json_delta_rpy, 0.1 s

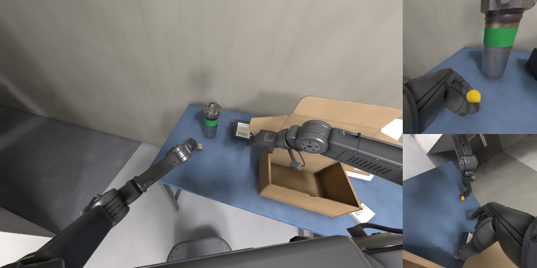R 420 -279 202, 29 -18 -94, 54 84 1, 48, tips 13 -2 104, 13 81 105, 5 36 63, -8 33 55, -18 33 50. L 583 -53 33, 17 -59 -79, -96 -27 0, 16, tips 13 -19 104, 13 -59 105, 5 -37 57, -8 -35 50, -18 -34 45. Base. Head -7 48. Camera 132 -13 640, 67 -8 -74, -13 -99 0

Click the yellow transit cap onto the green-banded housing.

{"left": {"position": {"x": -10.9, "y": 23.2, "z": 10.4}, "grip": 0.01, "thumb": {"thumb_x": 0.8, "thumb_y": -1.3, "thumb_z": -0.2}, "index": {"index_x": 0.2, "index_y": 2.1, "index_z": 0.0}, "middle": {"middle_x": 0.1, "middle_y": 0.0, "middle_z": -1.4}}}
